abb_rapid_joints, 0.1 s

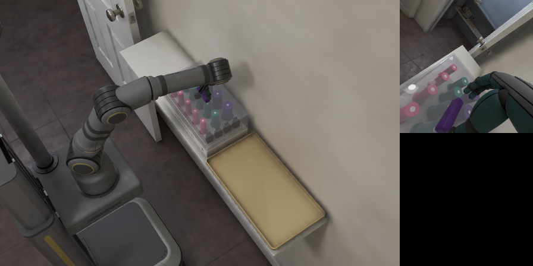R joints 35 23 25 78 28 85 -105, 483 -15 165, 7 0 -100, 3 100 0, 66, tips 11 -1 105, 18 77 105, 4 77 105. Torso joints 478. Base. Camera -10 -832 1347, 28 48 -83, 83 -56 -4
MoveAbsJ [34.5,22.5,24.5,78.4,28.1,85.0,-104.7], vmax, fine, tool0;
g_MoveTo 65.7;
Set_thumb [11.5,-1.5,104.7];
Set_index [17.8,77.0,105.4];
Set_middle [3.5,76.6,104.9];
Set_torso [477.5];
Set_base [0.0,0.0,0.0];

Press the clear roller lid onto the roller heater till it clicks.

MoveAbsJ [35.4,18.7,24.8,73.6,29.4,92.6,-100.8], vmax, fine, tool0;
g_MoveTo 78.2;
Set_thumb [12.5,-5.5,104.7];
Set_index [17.8,84.3,105.2];
Set_middle [3.5,83.5,104.8];
Set_base [0.1,-0.1,0.0];
